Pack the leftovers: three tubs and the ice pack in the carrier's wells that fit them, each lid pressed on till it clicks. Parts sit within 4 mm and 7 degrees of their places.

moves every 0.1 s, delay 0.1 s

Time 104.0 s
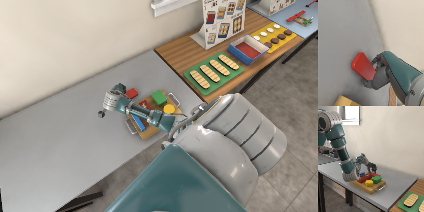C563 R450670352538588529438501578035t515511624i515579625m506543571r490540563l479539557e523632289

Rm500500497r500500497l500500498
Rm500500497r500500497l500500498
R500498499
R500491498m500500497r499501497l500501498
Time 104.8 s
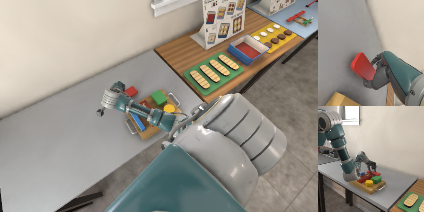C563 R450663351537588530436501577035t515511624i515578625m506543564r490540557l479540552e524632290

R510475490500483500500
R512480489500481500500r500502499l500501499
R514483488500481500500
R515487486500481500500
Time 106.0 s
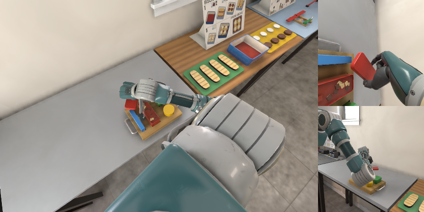C563 R466646337504588548400501507036t515511624i515578625m506544563r490543556l478542551e567615301

R517500486500481500500
R517501485499482500500
R518500485499482500500
R519501484500481500500
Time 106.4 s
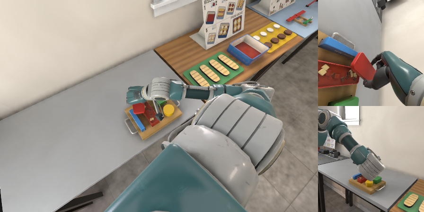C563 R473646331491588547402501479036t515511624i515578625m506544563r490543556l478542551e581598307

R520502484500481500500
R521503483500482500500
R520504484500483500500
R516507486499489500500
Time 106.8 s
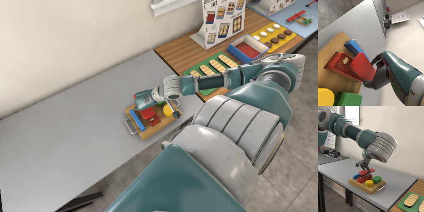C563 R481647325478588542412501453036t515511624i515578625m506544563r490543556l478542551e587574316

R511509490
R505506493
hold
R500500499
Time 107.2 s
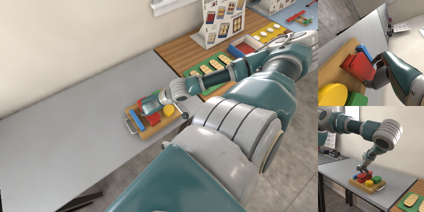C563 R486650320474588539417500444036t515511624i515578625m506544563r490543556l478542551e587565319

hold
hold
hold
hold
R499501498t502528495i503473494
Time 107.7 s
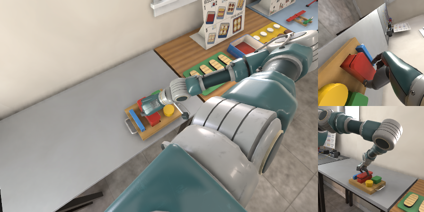C563 R486650321474588539417500445036t515511624i515578625m506544563r490543556l478542551e587564319

R499503498t502530494i503471493m500501500
R499505498
R499505499
R499505499
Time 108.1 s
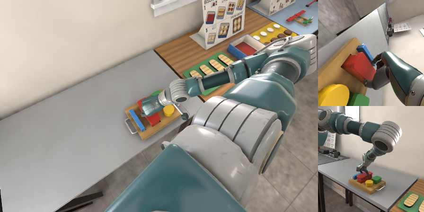C563 R486652320474588539417500445035t515512624i515578625m506545563r490543556l478542551e587566318

R499505499
R500505498
R500505498
R499505498
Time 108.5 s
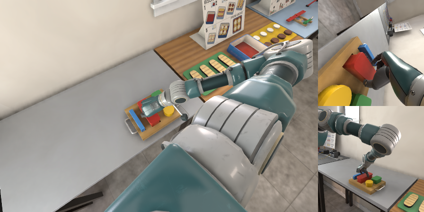C563 R485654320474588539417500445035t515512624i515578625m506545563r490543556l478542551e587569317

R499505499
R500504499
hold
hold
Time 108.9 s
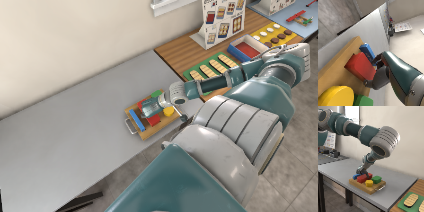C563 R485656320474588539417500444035t514512624i515578625m506545563r490543556l478542551e587571317

Rt503531494i504469493
R500503499t503532493i504468492
R500504499
R500505499t504533493
R500505499
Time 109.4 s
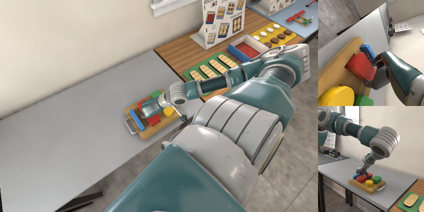C563 R485656321474588539417500445035t513512624i515578625m506545563r490543556l478542551e587572317

R500505499
hold
R500505499
R500505499
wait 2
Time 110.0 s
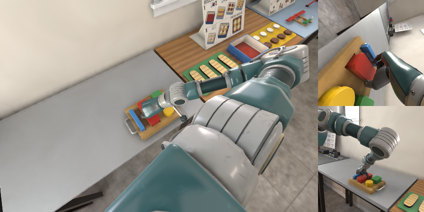C563 R485656321473588539417500445035t513512624i514578625m506545563r490543556l478542551e587572317

hold
R499499499t503517498i502483497
R500498499t500501500i500499500
Rt500499500i500501500
Rt499499500i500501500
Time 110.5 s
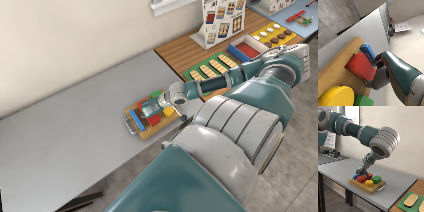C563 R485656320474588539417500445037t514511624i515579625m506545563r490543556l478542551e587572317

Rt500499500i500501500
Rt500498500i500502500
Rt501493500i500508500m500499504r500499504l500498503
R499497499t501495500i500508500m500498507l500499503
R499491499m500498507r500497504l501498506
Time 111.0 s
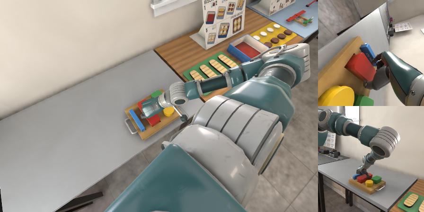C563 R485656320474588539417500445043t513507624i514584625m506545564r490543557l478541551e587571317

R501486499t501500500i501501500m500500506r500499505l501499503
R504483501t501501500m500500504r500499505l500500503
R504482502500500501500m500500503r500500504l500500502
R503483501500499501500m500500502
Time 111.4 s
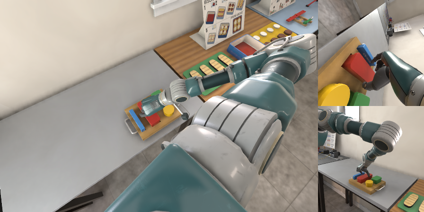C563 R486651321474588539417500445047t515504624i515589625m506544572r490540563l478540556e586564319

R503483500l500500501
R507482505r500500501l500500501
R514483508
R519484511
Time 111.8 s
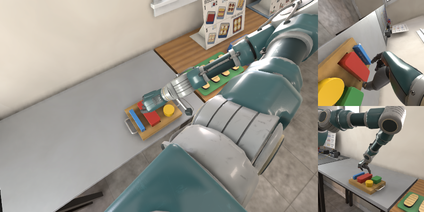C563 R488643323473588539417499444047t515504624i515589625m506544574r490540565l478540558e582546325

R520484513
R526483519500500499500l501499501
R534483525
R536483526
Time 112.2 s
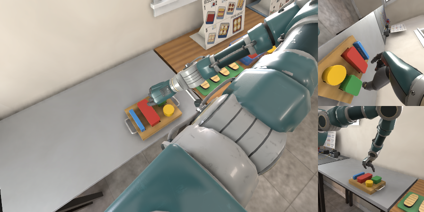C563 R497636329473588539417499444047t515504624i515589625m506544574r490540566l478539559e584532320

R534485524
R526489518
R517492512
R508496506
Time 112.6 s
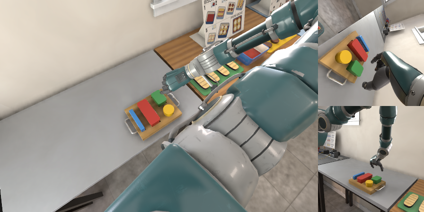C563 R511630340473588539417499444047t515504624i515589625m506544574r490540566l479539560e585521313

hold
hold
hold
hold
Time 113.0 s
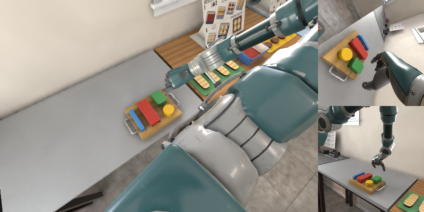C563 R514629342473588539417500444047t515504624i515589625m506544574r490540566l479539560e585519312

hold
hold
hold
hold
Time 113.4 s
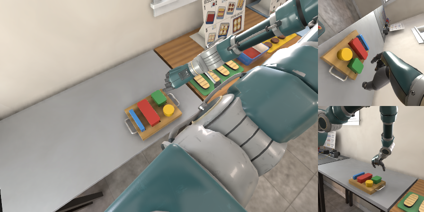C563 R513629342473588539417500444047t515504624i515589625m506544574r490540566l479539560e585519313

hold
hold
hold
hold
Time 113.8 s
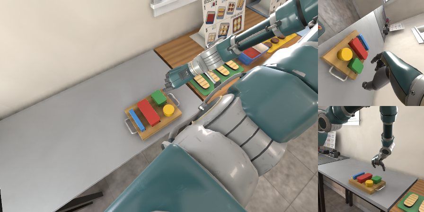C563 R513629342473588539417500444047t515504624i515589625m506544574r490540566l479539560e585519313

done
